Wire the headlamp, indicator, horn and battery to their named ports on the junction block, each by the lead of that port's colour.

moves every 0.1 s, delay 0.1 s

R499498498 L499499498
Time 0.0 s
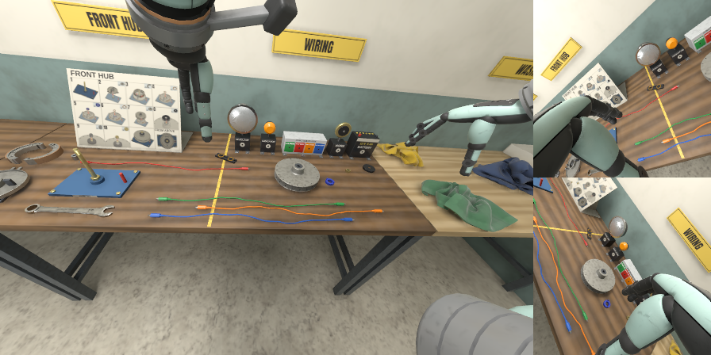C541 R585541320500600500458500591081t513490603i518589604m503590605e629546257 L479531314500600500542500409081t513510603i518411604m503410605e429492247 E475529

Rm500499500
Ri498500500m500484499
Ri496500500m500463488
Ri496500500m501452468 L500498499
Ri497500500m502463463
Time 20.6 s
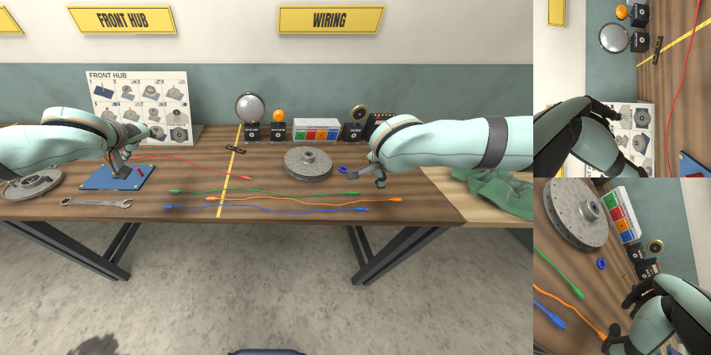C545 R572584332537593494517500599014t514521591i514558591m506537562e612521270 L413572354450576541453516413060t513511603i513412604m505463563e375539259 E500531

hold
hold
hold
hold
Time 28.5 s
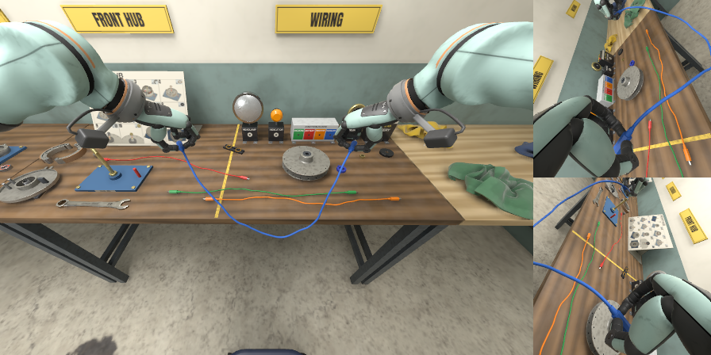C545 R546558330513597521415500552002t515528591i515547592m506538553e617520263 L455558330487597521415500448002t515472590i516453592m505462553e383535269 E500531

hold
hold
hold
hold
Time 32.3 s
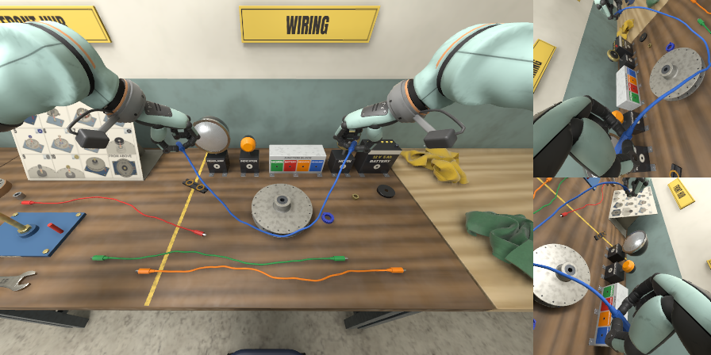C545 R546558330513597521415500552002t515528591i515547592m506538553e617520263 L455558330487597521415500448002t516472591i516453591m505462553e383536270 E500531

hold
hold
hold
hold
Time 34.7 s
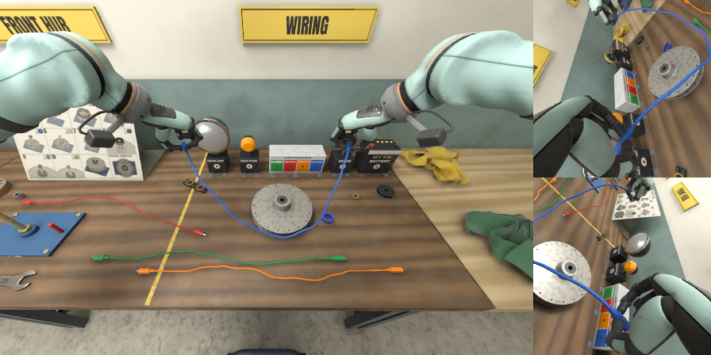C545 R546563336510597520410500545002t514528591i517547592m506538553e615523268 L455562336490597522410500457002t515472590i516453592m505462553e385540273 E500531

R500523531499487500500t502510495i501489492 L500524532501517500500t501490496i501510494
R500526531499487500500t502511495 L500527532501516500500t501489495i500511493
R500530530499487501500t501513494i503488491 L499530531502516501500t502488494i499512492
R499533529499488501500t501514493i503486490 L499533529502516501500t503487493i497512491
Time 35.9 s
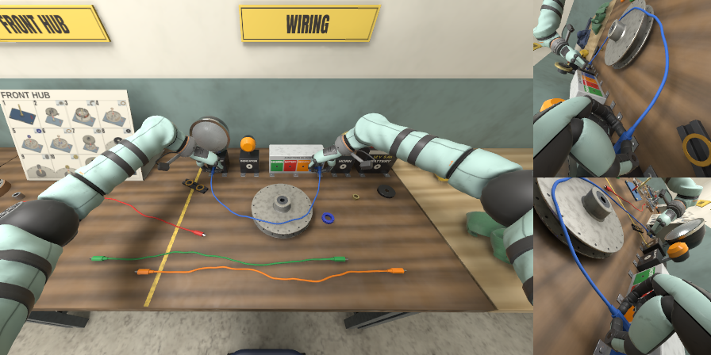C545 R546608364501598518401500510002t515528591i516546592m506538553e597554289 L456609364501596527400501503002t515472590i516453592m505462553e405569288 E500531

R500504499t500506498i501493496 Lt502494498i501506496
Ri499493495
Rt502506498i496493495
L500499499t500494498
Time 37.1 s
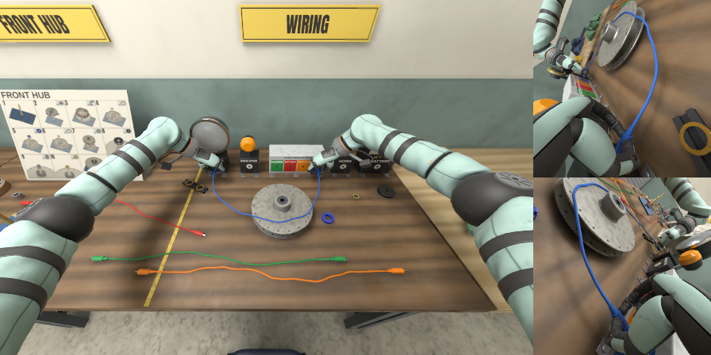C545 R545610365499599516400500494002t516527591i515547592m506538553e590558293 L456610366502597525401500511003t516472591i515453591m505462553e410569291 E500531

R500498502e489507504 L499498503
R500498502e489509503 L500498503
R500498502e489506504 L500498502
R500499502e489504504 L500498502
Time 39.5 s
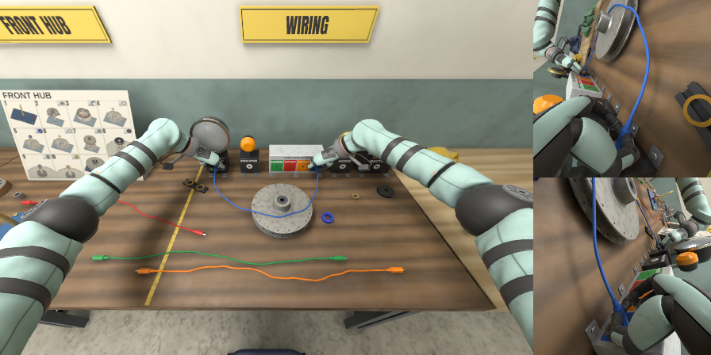C545 R546610371499593537400502493000t519533590i515550592m506538553e594562291 L455610372502593537401498512000t519468589i515451592m506463552e411570292 E500531

R501497496t501521484i506475481 L500497496t500479485i505524482
Rt500508495i502490495 L500497497t500492496i502510496
R500497498t500499500i501500500 Lt501500500i500500501
Ri500501500 L500497499t501501500i500499500
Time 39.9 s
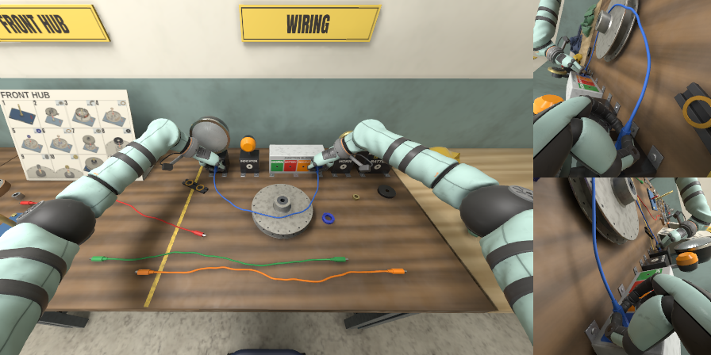C545 R546610370499593537400502494000t518531591i516550593m506538553e596562290 L455610371502593537401498511000t519469590i516450593m506463552e410570290 E500531

Rt500499500i499502500 L501498499t500501499i499498499
R499497499t501498499i499502499 L501497499t500502499i499498499
R499495498t500494499i499505499m500500501 L501495498t499506500i499495499m500500502
R500490496t498491500i499506499m500499505 L500490496t497509501i499494499m500500505
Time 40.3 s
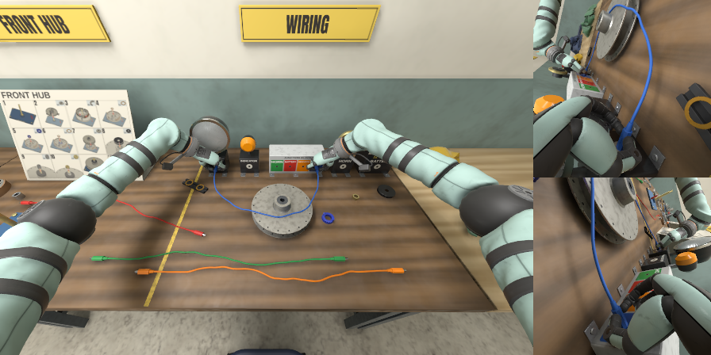C545 R546609370499593537400502494005t519528590i515553592m506538553e596561289 L455610371502593537401498511005t519472590i515447592m506463553e410570290 E500531

R500484494t497493500i500504499 L499484493t496507500i499496499
R500475488500502500500t497497501m500500505 L499475488501498500500t497503501i500499500m500500505
R502468482500504500500m500500505 L498468483500496500500t498500500m500500505e481486493
R505464475500506500500t498500500i500499500 L496465475500494499500e474483488
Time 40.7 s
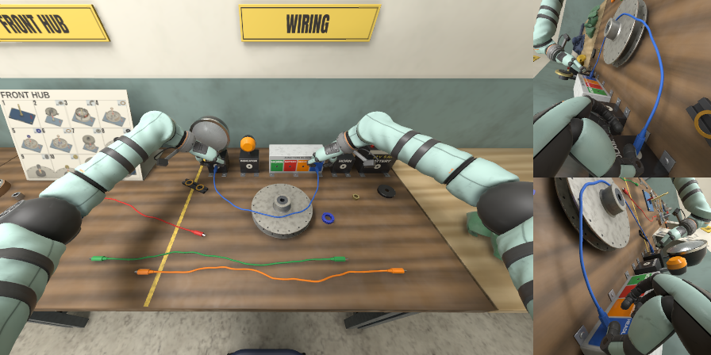C545 R547600365501593537400502497012t516522591i515557591m506537559e602556286 L455600366501593537400498508012t515478591i515443592m506463559e403566287 E500531

R506464468500509500500m500499503 L494465467500491499500m500501503
R508468464500512500500t499500500 L492468463500487500500
R510474464500514501500e525474474 L490473463499485500500m500500501
R511479469499516501500 L489479468499484499500
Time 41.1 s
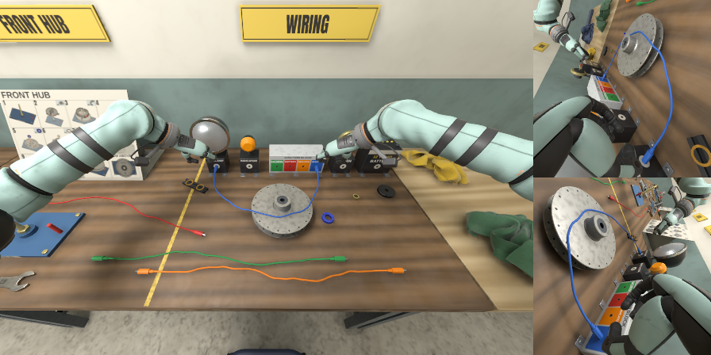C545 R550586351507592538401502515012t514522590i515556592m506536562e615544275 L451586352494592538401498489012t515478590i515444592m506464562e388557277 E500531

R512482475499517501500m500500501 L488483474500483499500
R512485481500517500500 L488485480500483499500
R512486484500516500500 L488486484499483499500
R513487486500516500500 L487487486499483500500
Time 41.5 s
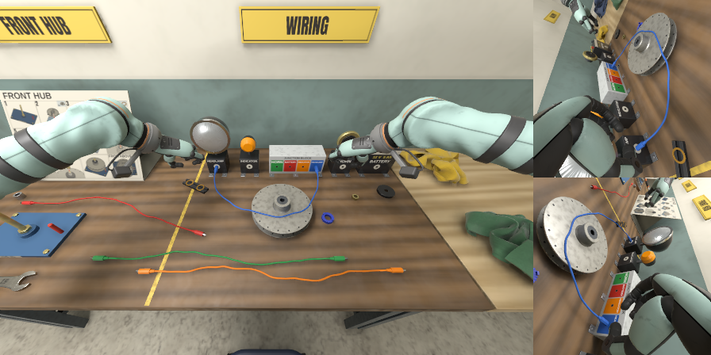C545 R556580342516592535408501540012t514522591i515556592m506536563e621536266 L446580343486593535407499464012t515478590i515444592m506463562e380550268 E500531

R513489488500516500500 L488488488500484500500
R510491491500513500500 L490491491500487500500
R507493494499509500500 L493493494500491500500
R504496497499505500500 L496496497500495500500
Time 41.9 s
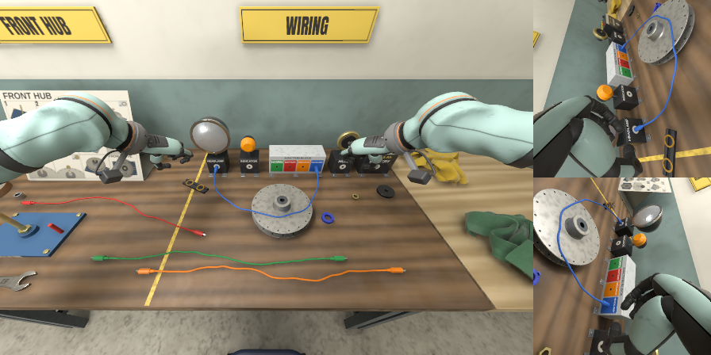C544 R561576338523593530418501558011t514522591i515556592m506536563e623533262 L441577339479593531416499445012t515478590i515444592m506463562e377545264 E500531

R501498499
hold
hold
B499500500
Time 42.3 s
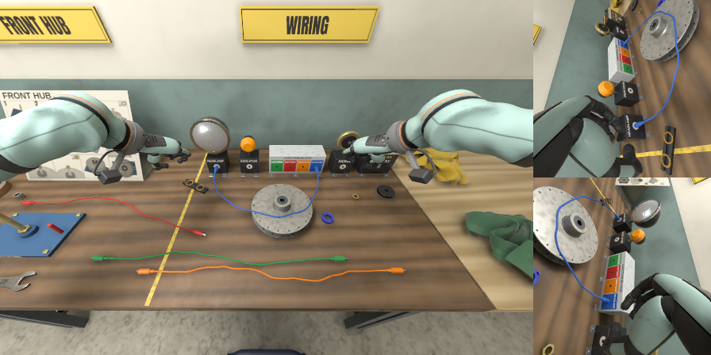C545 R561576338523593530419501558011t514522591i515556592m506536563e623533261 L440577339478593531417499445012t515478590i515444592m506463562e377545263 E500531

B492499500
L500498498 B478499500
B463498500
B452497499
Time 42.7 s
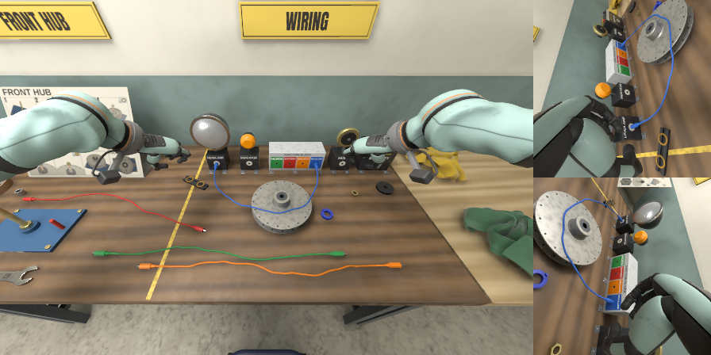C545 R561577337523593529419502558011t514522591i515556592m506536563e623532258 L440577337478593530417499445012t515478590i515444592m506463562e377544260 E500531

B446497499
B445497500
B451497500
R499502504500500500500 B462498500
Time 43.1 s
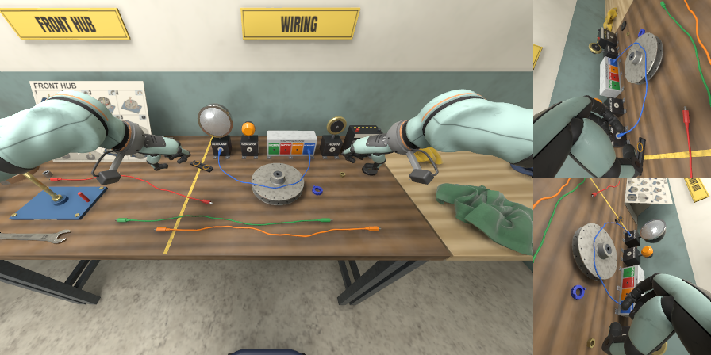C544 R561576339523593530419501558011t514522591i515556592m506536563e623533263 L440576339478592531417499445012t515478590i515444592m506463562e377545265 E500531

B476499500
B490499500
hold
hold
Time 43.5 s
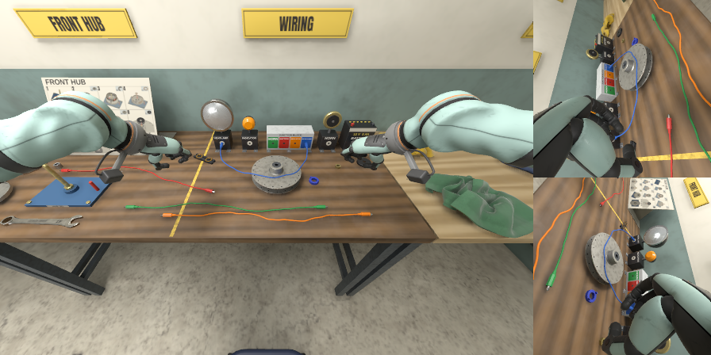C544 R561577339523593530419501558011t514522591i515556592m506536563e623533263 L440577339478593531417499445012t515478590i515444592m506463562e377546265 E500531

hold
hold
hold
hold
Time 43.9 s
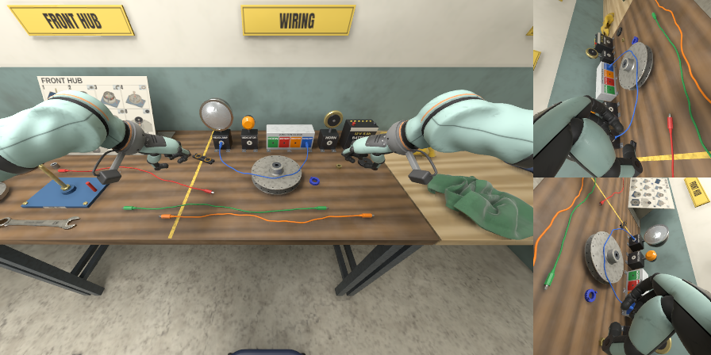C544 R561576338523592530419501558011t514522591i515556592m506536563e623533261 L440576338478593531417499445012t515478590i515444592m506463562e377545264 E500531

hold
hold
hold
R502498497500503500500t500499500i500501500 L498499496500496500500t499501500i499499499
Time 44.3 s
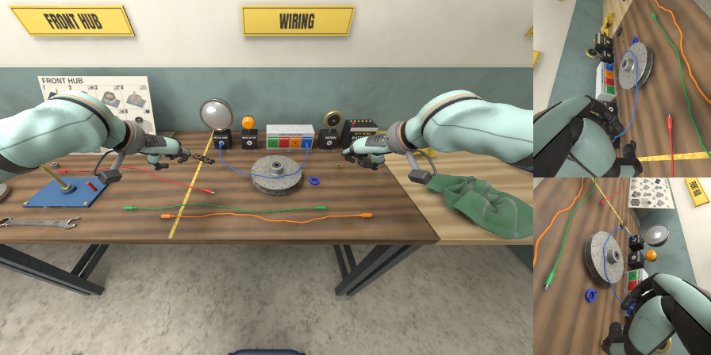C545 R561576338523593530419501559012t514522591i515556592m506536563e623533261 L440577338478593530417499444012t515478590i515444592m506463562e377545263 E500531

R504499495500508500500 L496499494500492500500
R506501493501512500500 L494500493501489500500i500499500
R508502492501514500500 L492502493501486500500
R509503493500515500500 L491503492500484500500
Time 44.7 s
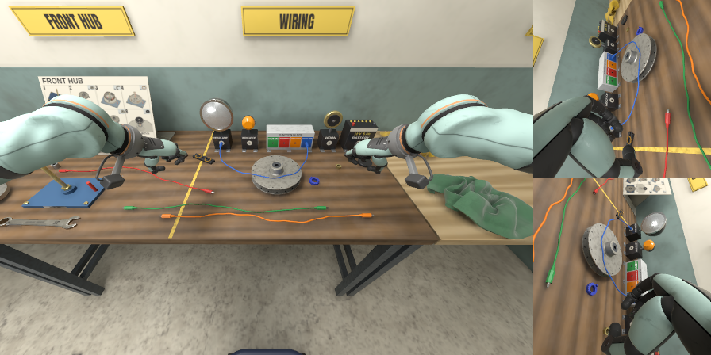C545 R564577336527592527429501571013t514522591i514557592m506536563e624532260 L438578336474593527427500432013t514478590i514442592m506463562e376544261 E500531

R510504493500516500500 L492504492500483500500
R509505492500516500500 L491506492500483500500
R509507492500516500500 L491507492500483500500
R509509492500516500500 L491509491500483500500
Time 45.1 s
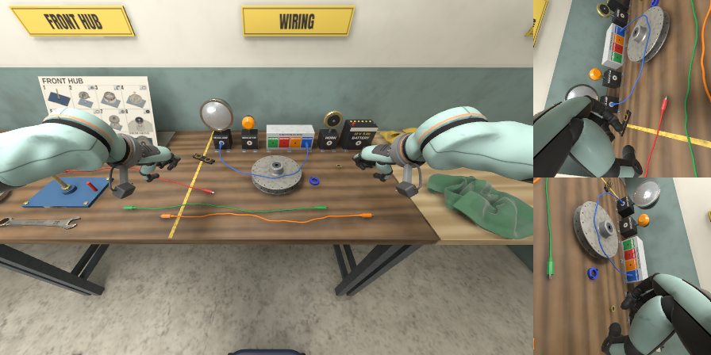C545 R568581333533593519449501586013t514522591i514557592m506536563e624532259 L433581333468593520447500415013t514478590i515442592m506463562e376543260 E500531

R509511492500516500500 L491511491500483500500
R509514492500517500500 L491514492500483500500
R509518492500517500500 L492518492500484500500
R509524493500516500500 L492524493500484500500
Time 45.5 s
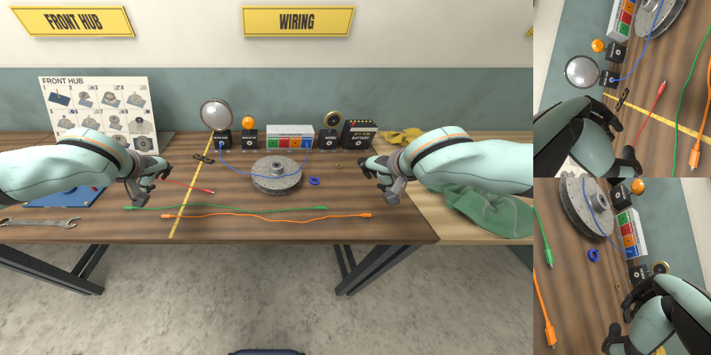C544 R572588329536593510472500596013t514522591i514557592m506536563e624534260 L429588329464593511471500404013t514478590i515442592m506463562e376544261 E500531

R508529493500515500500 L492529493500483500500
R507534494500514500500 L493534493500485500500
R506535495501513500500 L494535494500487500500
R504529496501509500500 L496529496500491500500
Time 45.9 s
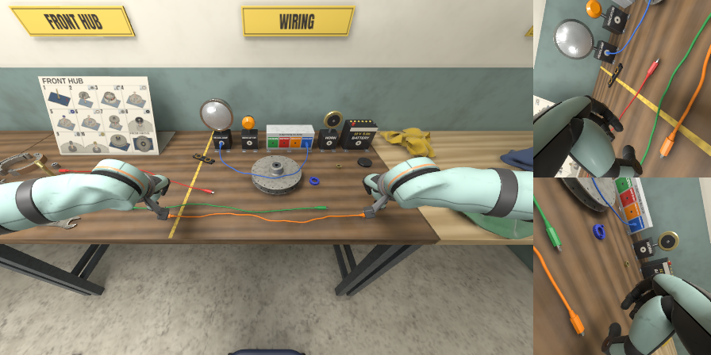C545 R576603327537593502494500600013t514522591i514557592m506536563e622540265 L426603326463593502494500400013t514478590i515442592m506463562e377551264 E500531

R502520497500505500500e496508508 L498520498500495500500
R501509498 L500509498500497500500
R500501499500501500500
R500499499
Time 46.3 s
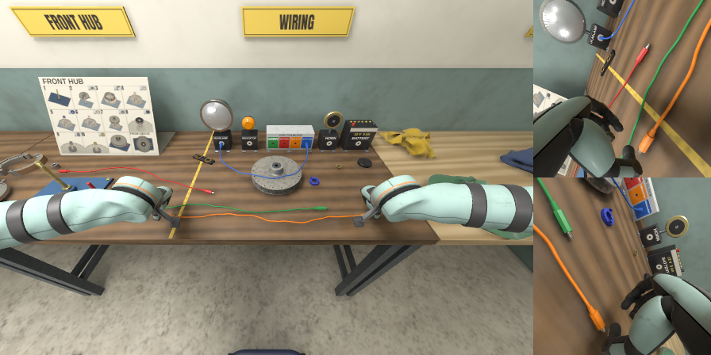C544 R576609326538593500499500600013t514522591i514557592m506536563e621543267 L426609326463593500499500400013t514478590i515442592m506463562e378555265 E500531

hold
R500499499 L500500499
R500505498 L500505499
R499512498 L500511498
R499515498 L500515498501500501500
